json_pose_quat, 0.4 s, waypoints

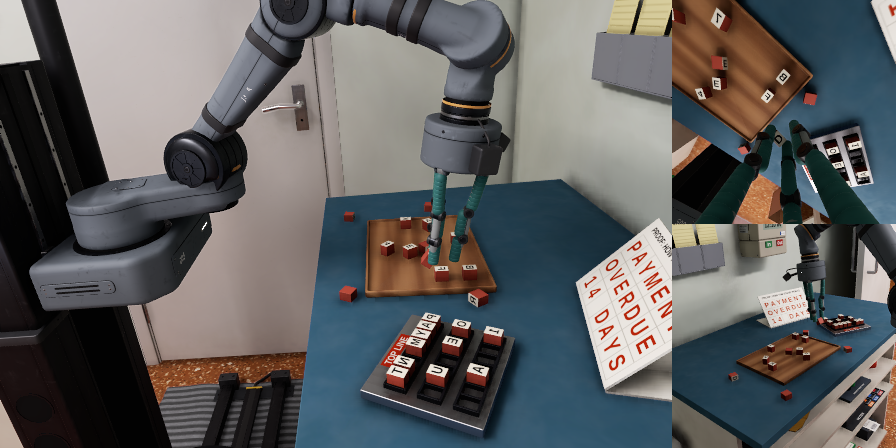R 572 -66 89, -15 3 -99, 97 -17 -15, 26. Base. Camera 458 -711 424, -6 92 -39, 100 2 -9
{"arm": {"position": [0.572, -0.066, 0.089], "rotation": [0.061, -0.762, -0.643, 0.048], "gripper": 0.026}, "base": [0.000, 0.000, 0.000]}

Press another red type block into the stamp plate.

{"arm": {"position": [0.577, -0.132, 0.093], "rotation": [-0.023, -0.927, -0.362, 0.100], "gripper": 0.000}}
